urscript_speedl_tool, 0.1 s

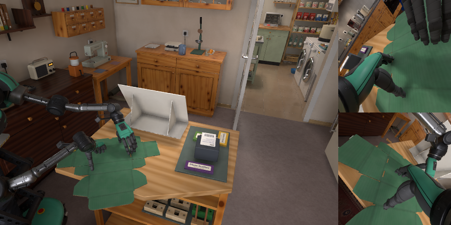R -335 750 833, 8 100 2, -6 -2 100, 96, tips 15 -12 123, 21 106 124, 4 106 125, -13 107 122, -28 104 102. L -216 777 971, 7 100 1, -59 3 81, 96, tips 14 14 122, 21 -108 124, 4 -105 125, -13 -107 122, -28 -103 103. Base. Camera 791, 2 49 87, 100 -3 0

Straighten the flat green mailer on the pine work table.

speedl(in_tool([0.000, 0.000, 0.000, 0.00, 0.00, 0.00]), a=5) # right
rq_move(0) # right
set_thumb([0.000, 0.000, 0.000]) # right
set_index([0.000, 0.000, 0.000]) # right
set_middle([0.000, 0.000, 0.000]) # right
set_ring([0.000, 0.000, 0.000]) # right
set_little([0.000, 0.000, 0.000]) # right
speedl(in_tool([0.000, 0.000, 0.000, 0.00, 0.00, 0.00]), a=5) # left
rq_move(0) # left
set_thumb([0.006, -0.014, 0.008]) # left
set_index([-0.001, 0.018, 0.000]) # left
set_middle([0.000, 0.000, 0.000]) # left
set_ring([0.000, 0.000, 0.000]) # left
set_little([0.000, 0.000, 0.000]) # left
set_base([0.000, 0.000, 0.00])
